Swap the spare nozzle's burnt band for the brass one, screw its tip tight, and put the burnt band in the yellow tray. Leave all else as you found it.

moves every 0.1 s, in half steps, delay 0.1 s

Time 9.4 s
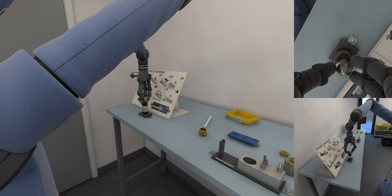C517 R493570483500600500539500592021t500478676i515521678m485522678e521457379

Rt500515495i500489496m500488496
hold
Rt500516494i500488496
Rm500488496
R498498500500498500500m500487496
R498498500500492500500t500517494i500487496
R498498500500484500500t500517493
R498498500500478500500t500519492i500487495m500486495
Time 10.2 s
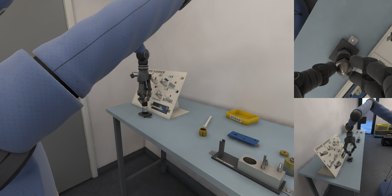C517 R493570483500600500535500594020t500478676i515520678m485521678e521457379

R498498500500466500500t500520492i500486495m500485495
R498498500500450500500e484486502
R498496500500432500500
R498496500500416500500
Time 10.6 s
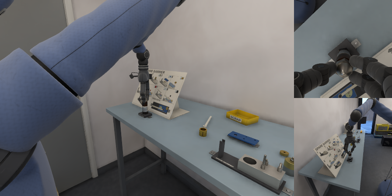C517 R493570483500600500504500600020t500478676i515520677m485521678e519455379

R498496502500404500500e470470501
R498496502500398500500
R498496502500398500500e464468502
R498496502502396500500
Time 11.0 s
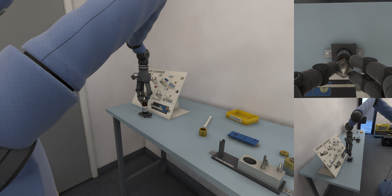C517 R494570483500600499431501572020t500478676i515520677m485521678e511446379

R498496502502394500500e462468500
R498496502500394500500
R496496503500394500500e456470505
R496496501500394500500
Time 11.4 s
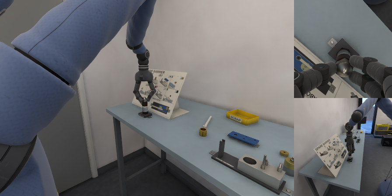C517 R494570483500600499400500501020t500479676i515520678m485521678e502439378

R496496501500394500500e455472507
R496496501500394502500
R496496501500394500500e453476507
R496496499500394500500
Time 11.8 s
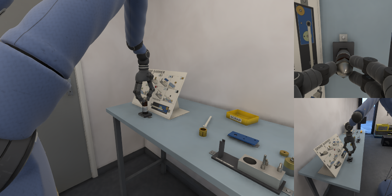C517 R494570484500600500429500429020t500479676i515520678m485521678e491432379

R496496499500394500500e447478510
R498496498500394502500
R498494498500396500500
R498494498500398500500e447486512
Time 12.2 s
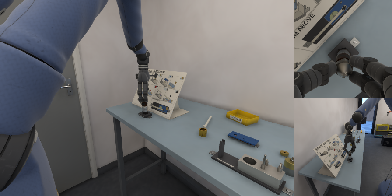C517 R493570484500600499501499400020t500479676i515520678m485521678e480428381

R497494496500402500500
R497496496500404500500e481498507
R497496496500404502500e505504503
R499494496500404502500e509504503
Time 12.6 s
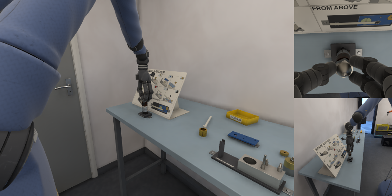C517 R493570484500600500560499420020t500479676i515520678m485521678e473426382

R499494496500404500500e505504503
R499496496500404500500e505506503
R499496496500404500500e507506503
R499496496500410500500e514506502
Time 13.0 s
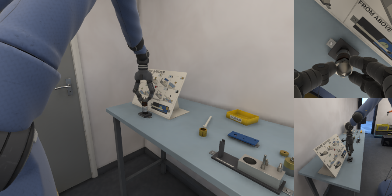C517 R493570484500600500599500489020t500478676i515520678m485521678e474426381

R500496498500424500500e528510500
R500496498500448500500e532512499
R500496498500476500500
hold
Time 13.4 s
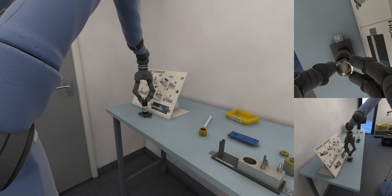C517 R493570483500600500596500529020t500478676i515520678m485521678e477426381

hold
R500496498500504498500t500517493i500489496m500488495e514510502
Rt500506498i500496499m500495499e524512500
R500496498500506500500t500499500i500501500m500501500
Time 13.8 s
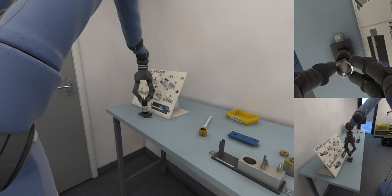C517 R493570483500600500596500528020t500478676i515520678m485521678e480427380

R500496498500508500500t500498500i500502500m500502500e525512502
R500496498500510500500t500497500i500503500m500503500e529514502
R500498498500516500500t500497500i500504500m500504500e529516502
R498498500500532500500t500493500i500508500m500507500
